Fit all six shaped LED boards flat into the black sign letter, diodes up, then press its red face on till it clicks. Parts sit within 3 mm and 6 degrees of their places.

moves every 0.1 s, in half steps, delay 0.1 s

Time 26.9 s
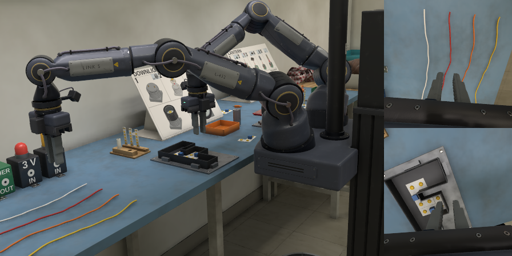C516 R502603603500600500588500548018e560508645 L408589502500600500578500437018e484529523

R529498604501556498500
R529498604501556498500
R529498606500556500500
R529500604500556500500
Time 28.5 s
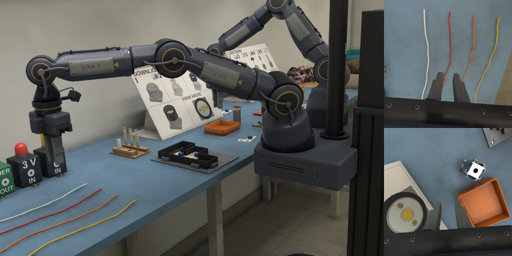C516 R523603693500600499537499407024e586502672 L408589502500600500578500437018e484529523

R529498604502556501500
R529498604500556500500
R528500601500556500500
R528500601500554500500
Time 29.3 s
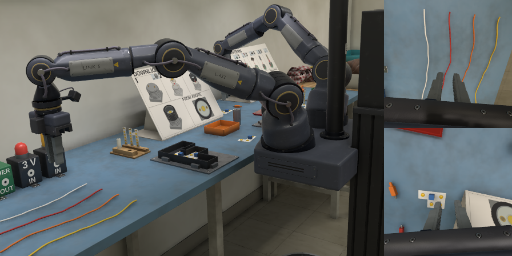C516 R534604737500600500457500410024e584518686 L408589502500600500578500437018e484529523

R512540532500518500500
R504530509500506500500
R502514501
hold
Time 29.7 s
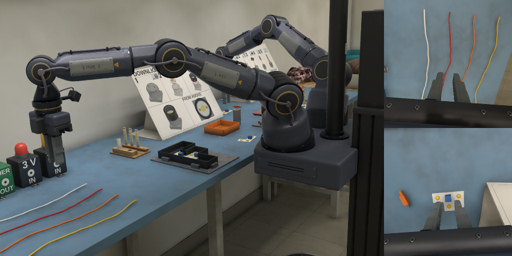C516 R536612743500600499446500416024e583523688 L408589502500600500578500437018e484529523

hold
hold
R502518501
R502536501
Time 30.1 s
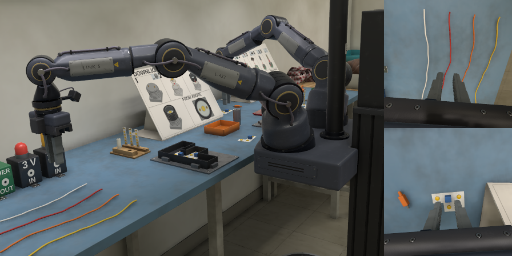C516 R536613743500600500446500416024e583524689 L408589501500600500578500437018e484529523

R502542501
R502532499
R504518499
hold
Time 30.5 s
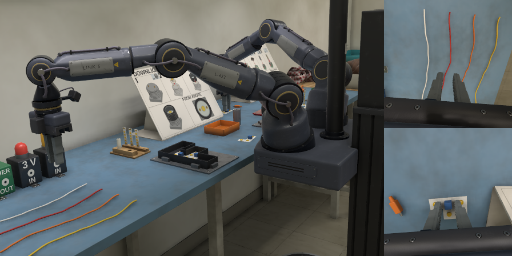C516 R536620743500600500446500416024e582527690 L408589502500600500578500437018e484529523

R502500501
R500498500502500501483
hold
R502500499
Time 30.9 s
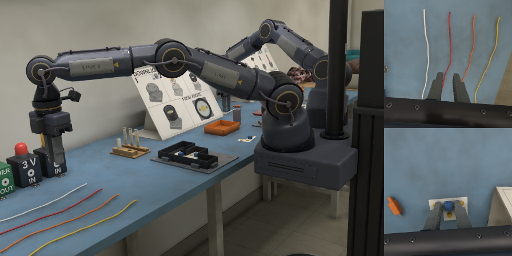C516 R535620743500600500446500416024e582527690 L408589502500600500578500437018e484529523

R504500501
hold
hold
hold
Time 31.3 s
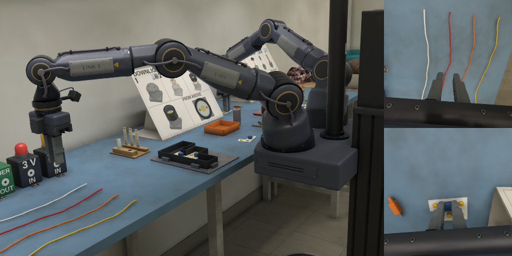C516 R536620743500600500446500416013e582527690 L408589502500600500578500437018e484529523

hold
R502470499
R502440499
R502412501
R502398501
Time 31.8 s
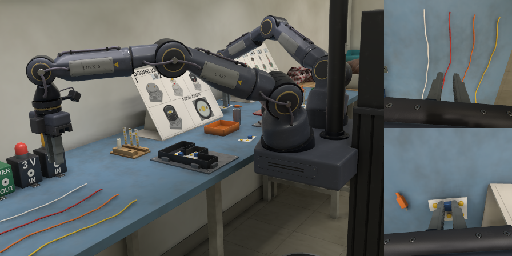C516 R536609743500600501446500416013e584522688 L408589501500600500578500437018e484529523

R502388501
R502392494498498499500
R496408470498484499500
R490434439500468500500
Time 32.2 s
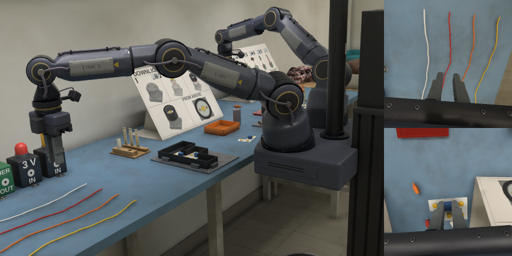C516 R535587741500600500450500413013e586513683 L408589502500600500578500437018e484529523

R485466413500454500500
R481486397500444500500
R480498391498440499500
R479500388498438499500
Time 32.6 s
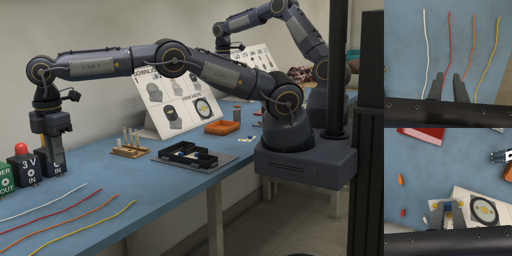C516 R531583720500600500486500401013e591501674 L408589501500600500578500437018e484529523

R479500390500438500500
R480500391500440500500
R480498391498440499500
R479498390498440499500
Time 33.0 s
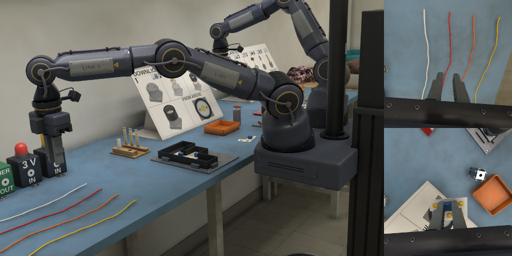C516 R527583696500600500532500405013e594495668 L408589501500600500578500437018e484529523

R477498394500440500500
R474500391500438500500
R471498394498438501500
R466498397498438501500
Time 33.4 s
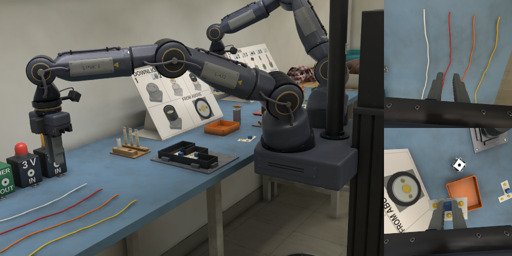C516 R521583673500600500570500429013e593493663 L408589501500600500578500437018e484529523

R460500396500436500500
R457500399500436500500
R453498400498434499500
R449498401498434501500
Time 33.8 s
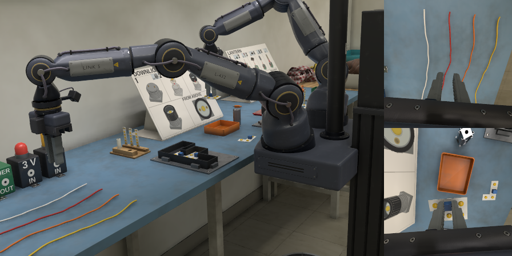C516 R511583651501600500596499471013e584495659 L408589501500600500578500437018e484529523

R447500406499434502500
R445498408499434502500
R441498407500432500500
R442498409500434500500
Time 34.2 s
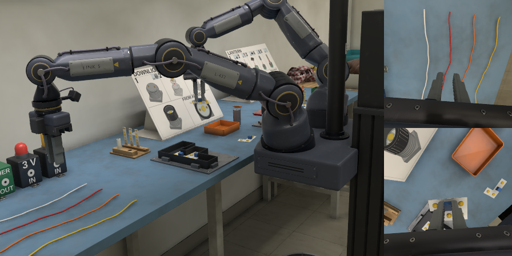C516 R499583631501600500598499520013e571501653 L408589501500600500578500437018e484529523

R441500405499432502500
R442500409499434502500
R442506409499434502500
R448518417499440502500
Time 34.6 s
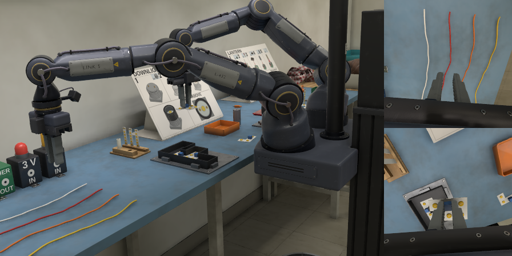C516 R486583610501600500576500565013e557511642 L408589501500600500578500437018e484529523

R467552445499460502500
R487588478499484502500
R499602496
R502596501500500500500
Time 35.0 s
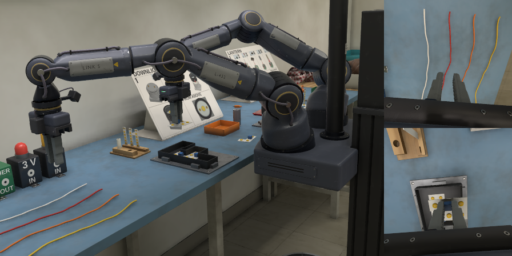C516 R481599603500600500563500578013e549520638 L408589502500600500578500437018e484529523

R504570501
R504546501
R504524501
R502506501
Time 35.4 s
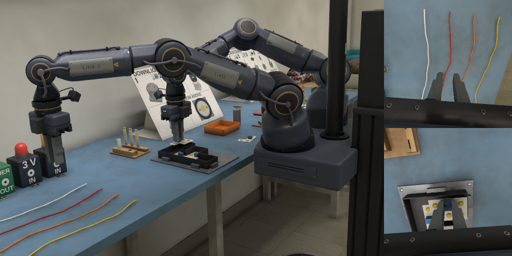C516 R482611603500600500563500578013e547525638 L408589501500600500578500437018e484529523

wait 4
R504498501
R504496501
hold
hold
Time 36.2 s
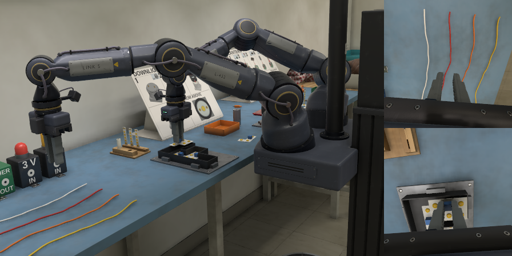C516 R482611603500600500563500578013e547525638 L408589501500600500578500437018e484529523

hold
R502500501
hold
R502502501
R504506501
R504510501
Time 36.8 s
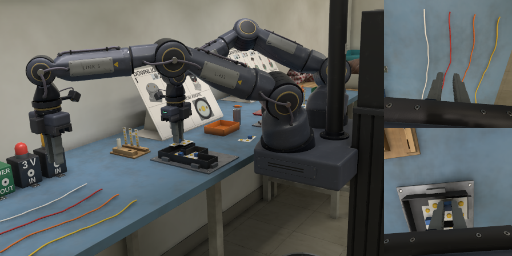C516 R481611603500600500563500578013e546525638 L408589501500600500578500437018e484529523

R502510501
R502510501
R502510501
R502508501
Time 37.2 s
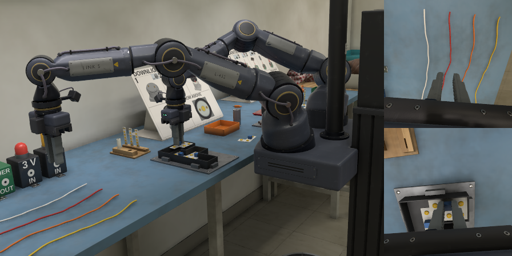C516 R482614603500600500563500578013e546527638 L408589501500600500578500437018e484529523

R504508501
R504510499
R504510499
R502508501
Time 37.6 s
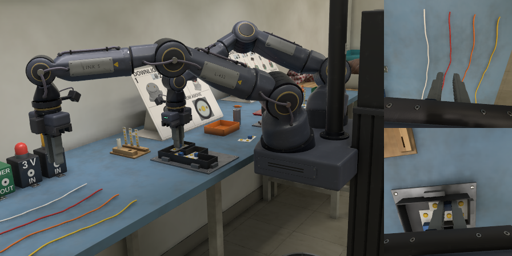C516 R482616603500600500563500578013e545528638 L408589501500600500578500437018e484529523

R502504501
hold
R504500501
hold
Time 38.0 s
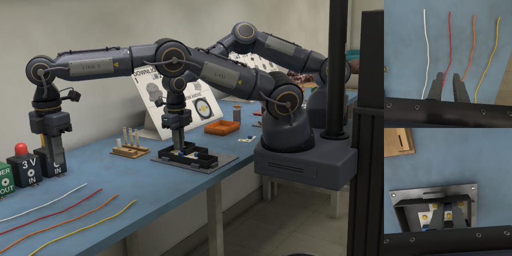C516 R482618603500600500563500578013e545528638 L408589501500600500578500437018e484529523

hold
R504498501500500500510
R504494501500500500505 L507498504500500500506
R502470501 L524500519500506500500
R502442501 L544500537499512502500
R507416504500502500500 L564500555499516502500
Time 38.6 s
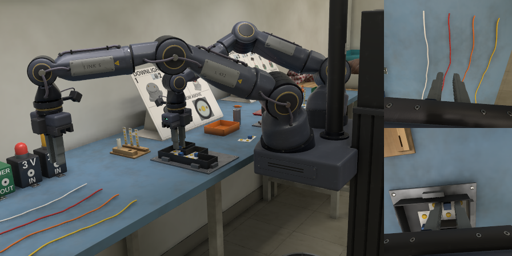C516 R481614603500600500563500578018e547525638 L411590504500600500576500435024e488519525

R515408514500508500500 L577504565500520500500
R535430539500524500500 L582506571500522500500
R558458566500540500506 L585506575501524498500
R573482582500548500500 L585504575501524498500
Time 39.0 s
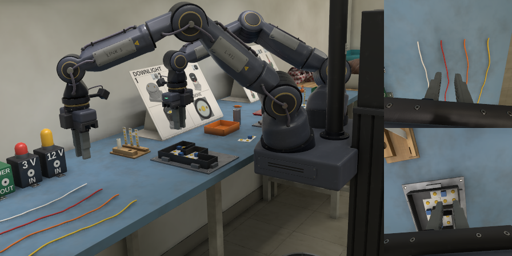C516 R487598609500600500572500569018e555513644 L426591518499600499565500424024e501502529

R573494582500550500500 L582504572502522501500
R573498582500550500500 L582506571502522501500
R573498582500550500500 L584506571501522498500
R573498582500550500500 L582506572501522498500
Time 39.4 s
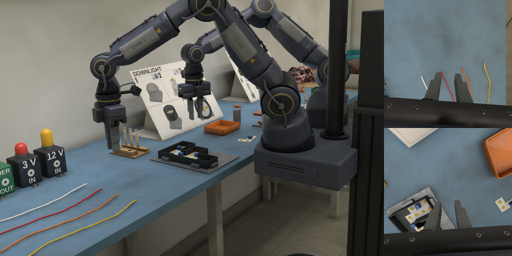C516 R502596627500600500592501538024e570503655 L444592535499600500551500414024e513492530

R573498582501550498500 L582506572500522500500
R572498584501550498500 L584506573500522500500
R571498582500548500500 L582504571501522498500
R573498582500550500500 L582504572501522498500
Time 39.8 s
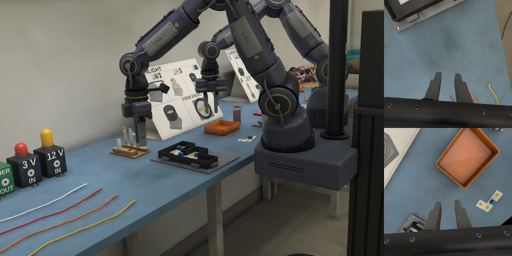C516 R516596645500600500600500502024e584496661 L461594550499600500536500407024e521488531

R574498585500552500500 L584506573500522500500
R573500582501550498500 L580506572500522500500
R575500583501550498500 L582506572500524500500
R573498582500550500500 L582506572500524500500
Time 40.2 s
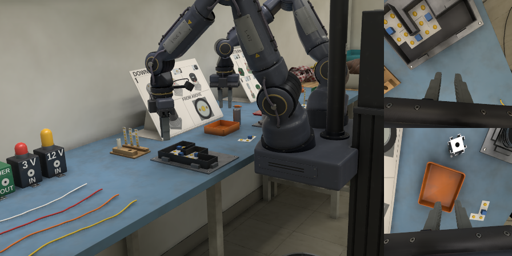C516 R532596664500600500593500464024e597492664 L478596566500600500520500402024e526485532

R571498582500548500500 L582506571501522498500
R574500585500550500500 L582506572501522498500
R572500584500550500500 L582506572502522499500
R573498582501550498500 L584506573502522501500
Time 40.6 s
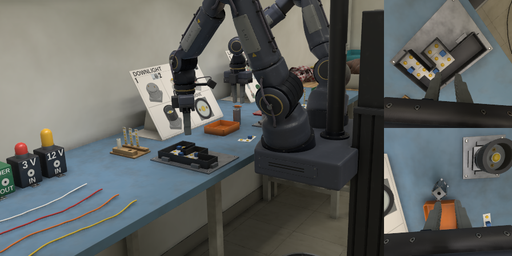C516 R547596682499600499573500432024e608490666 L495597582500600500503500400024e526485536

R571498580502548499500 L580508570500522500500
R575498583502552499500 L582508572500524500500e481506547
R571498582500550500500 L580506570501522498500
R573498582500550500500 L582506571501522498500
